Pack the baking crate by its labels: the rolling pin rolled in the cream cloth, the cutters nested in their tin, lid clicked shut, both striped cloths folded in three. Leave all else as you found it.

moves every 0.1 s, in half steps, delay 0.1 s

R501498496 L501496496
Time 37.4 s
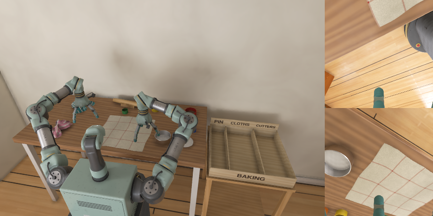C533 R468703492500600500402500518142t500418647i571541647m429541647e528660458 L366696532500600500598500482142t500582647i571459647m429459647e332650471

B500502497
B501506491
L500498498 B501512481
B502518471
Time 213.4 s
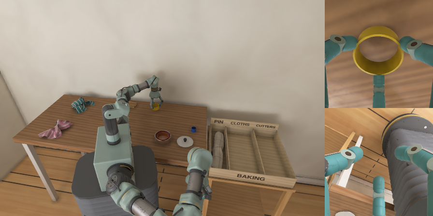C533 R530707388499600500402499518049t500468646i528516647m472516646e503665326 L479739627500600500600500498062t500539646i534480646m466480646e421693590

L511448408
L514468396
L516484389
L517494385
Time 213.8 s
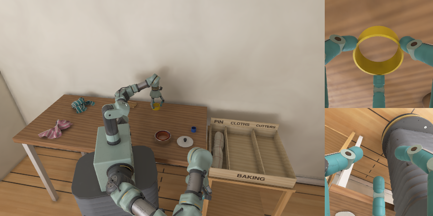C533 R530707388499600500402499518049t500468646i528516647m472516646e503665326 L481731615500600501600500498062t500539646i534480646m466480646e418693590

L515498382
L515498382
L515496382
L517496385
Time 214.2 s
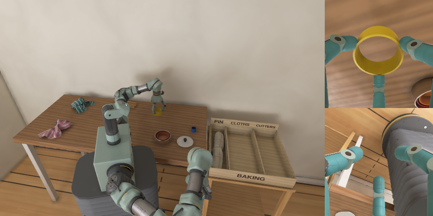C533 R530707388499600500402499518049t500468646i528516647m472516646e503665326 L485731593500600501600500498062t500539646i534480646m466480646e418693590

L517496385
L517496385
L517496385
L515498384e550470497
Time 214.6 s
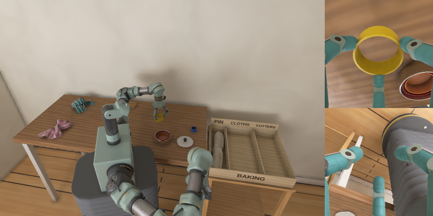C533 R530707388499600500402499518049t500468646i528516647m472516646e503665326 L488731573500600501600500498062t500539646i534480646m466480646e422691590

L515498384
L515496384
L517496385
L517502385
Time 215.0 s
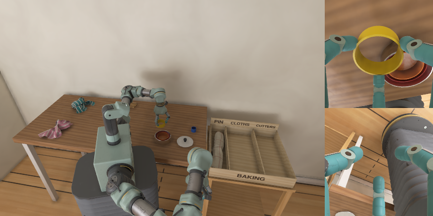C533 R530707388499600500402499518049t500468646i528516647m472516646e503665326 L491731556500600501600500498062t500539646i534480646m466480646e431686590

L515508391
L511510410
L507510434
L502506464i487507497m512508497
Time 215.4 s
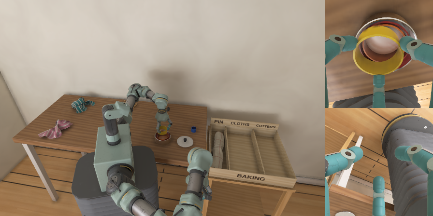C533 R530707388499600500402499518049t500468646i528516647m472516646e503665326 L494732538500600501600500498062t500539646i534480646m466480646e446681588

L500502484
hold
hold
hold
hold
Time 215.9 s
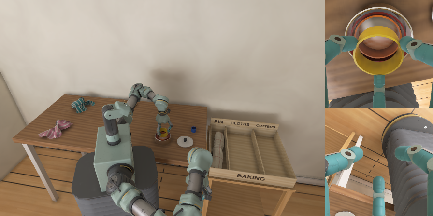C533 R530707388500600500402499518049t500468646i528516647m472516646e503665326 L495733533500600500600500498062t500539646i534480646m466481646e450681587

hold
hold
L498498501
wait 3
L498502500
L498508500
